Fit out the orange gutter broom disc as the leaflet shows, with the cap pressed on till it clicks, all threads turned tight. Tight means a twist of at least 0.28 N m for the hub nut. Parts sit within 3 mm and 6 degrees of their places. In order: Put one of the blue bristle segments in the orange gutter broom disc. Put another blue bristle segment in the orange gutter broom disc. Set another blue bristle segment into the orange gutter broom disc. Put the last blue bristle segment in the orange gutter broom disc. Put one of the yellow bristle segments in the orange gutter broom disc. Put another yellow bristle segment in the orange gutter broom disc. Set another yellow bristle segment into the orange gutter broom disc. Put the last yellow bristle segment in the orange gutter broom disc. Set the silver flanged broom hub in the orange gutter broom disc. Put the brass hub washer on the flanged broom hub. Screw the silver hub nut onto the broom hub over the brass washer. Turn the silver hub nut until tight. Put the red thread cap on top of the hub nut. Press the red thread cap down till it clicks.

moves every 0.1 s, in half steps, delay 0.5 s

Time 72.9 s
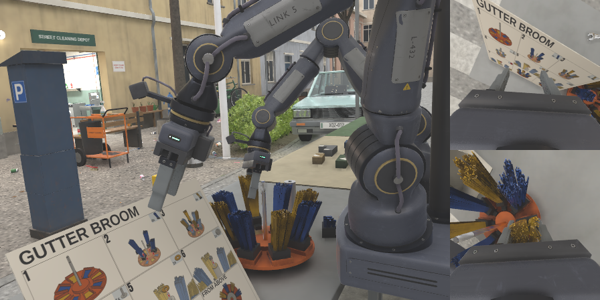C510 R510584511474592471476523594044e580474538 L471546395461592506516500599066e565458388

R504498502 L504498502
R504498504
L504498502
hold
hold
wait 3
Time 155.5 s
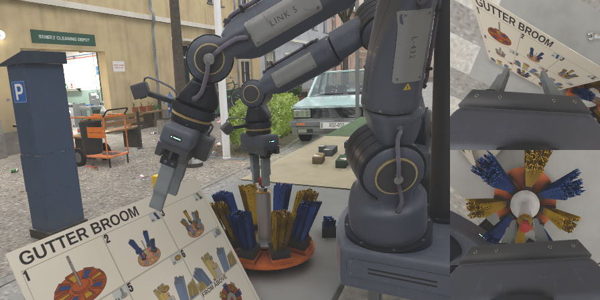C510 R518568486500600500452500588034e582476457 L471546395461592506516500599066e565458388

R506474502
hold
R502494500
R502498500500500500466
hold
hold
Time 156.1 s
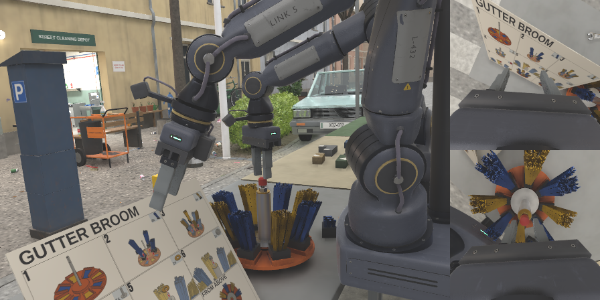C510 R519563487500600500452500588034e585474458 L471546395461592506516500599066e565458388

hold
hold
hold
hold
R504502500
R504508500
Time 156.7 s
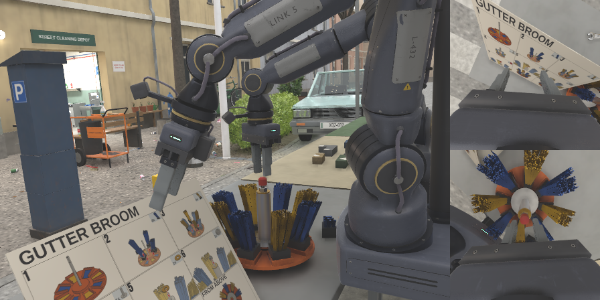C510 R519561487500600500452500587026e586473458 L471546395461592506516500599066e565458388

R502512500
R502514502
R502514502
R502516502
R502522502e493510492
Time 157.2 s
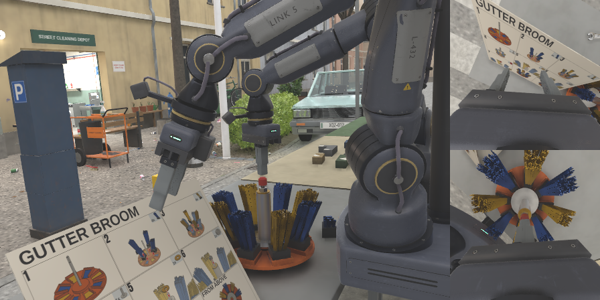C510 R519561487500600500452500588000e586473458 L471546395461592506516500599066e565458388

R502526502e491512491
R502528502e490512493
R502530502e490510495
Re490510495
hold
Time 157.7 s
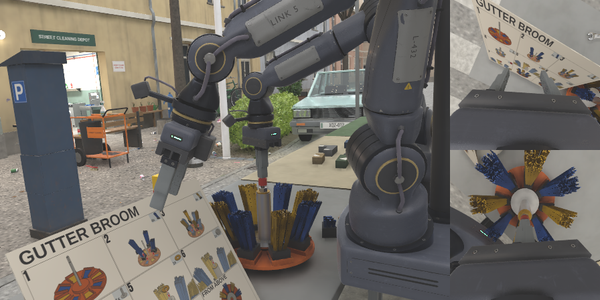C510 R519563487500600500452500587000e585474458 L471546395461592506516500599066e565458388

hold
R502526502
R504508502
R504482502500500500540
R502438502500500500540e522482505
R502398502500500500540e531474512
R504392500500500500540e531476514
R504408502500500500540e525482516
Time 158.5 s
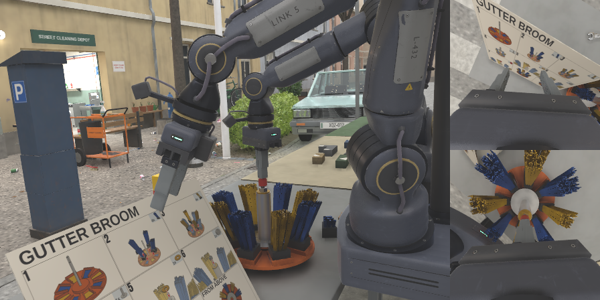C510 R519564487500600500452500587000e585475458 L472546395461592506516500599066e565459388

R502432502500500500540e515488511
R504462502500500500529
R502482500
hold
hold
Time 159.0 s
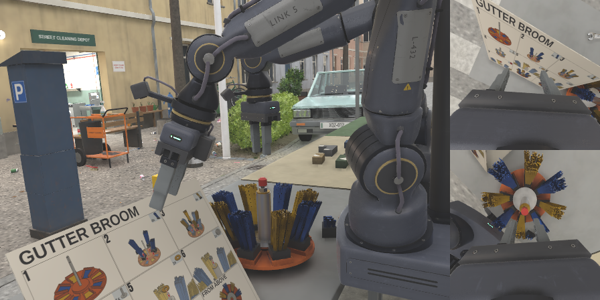C510 R519545487500600500451500587043e590470460 L471546395461592506516500599066e565459388

hold
hold
hold
hold
hold
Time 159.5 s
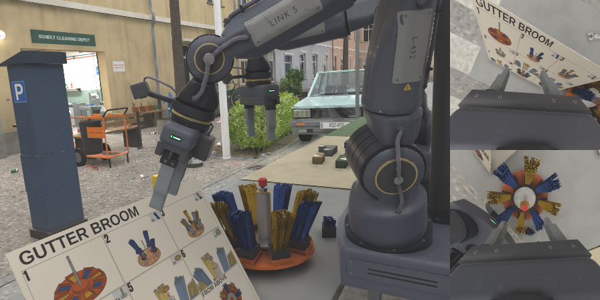C510 R519537487500600500451500587080e593468462 L471546395461592506516500599066e565459388

hold
hold
hold
hold
hold
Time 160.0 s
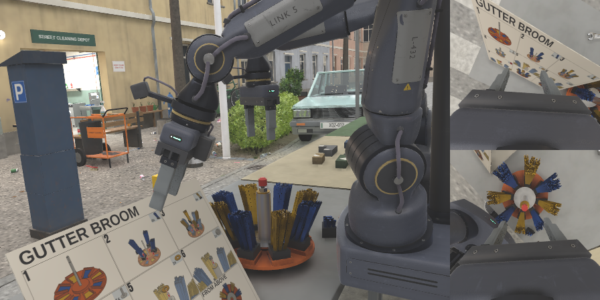C510 R519538487500600500451500587080e593468462 L471546395461592506516500599066e565459388

hold
hold
hold
hold
hold
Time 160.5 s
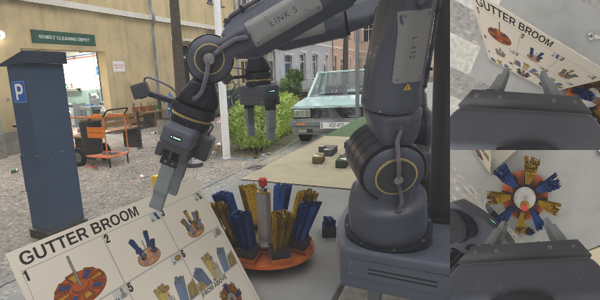C510 R519538487500600500451500587080e593468462 L471546395461592506516500599066e565459388

done
